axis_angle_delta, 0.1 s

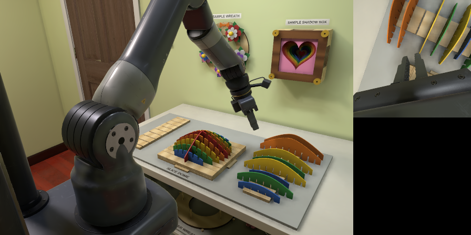R 621 -62 132, 24 -29 -93, -76 -65 1, 14. Base. Camera -180 -404 518, 69 61 -38, 64 -76 -5

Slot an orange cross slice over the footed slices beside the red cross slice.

position: 1.6 -2.7 -0.3; rotation: 0.01 -0.05 -1.00 9.0
base: 0.0 0.0 0.0
